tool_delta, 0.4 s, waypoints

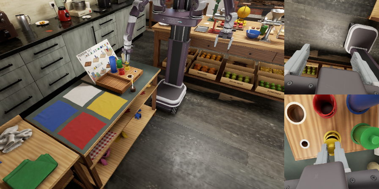R -162 794 1417, -11 98 -18, -87 0 49, 16. L 650 594 1282, 0 100 0, -87 0 49, 94. Base. Camera 931, -1 66 75, 100 2 0

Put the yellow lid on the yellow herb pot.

R498500509500500500484 L500500500500500500500 B500500500
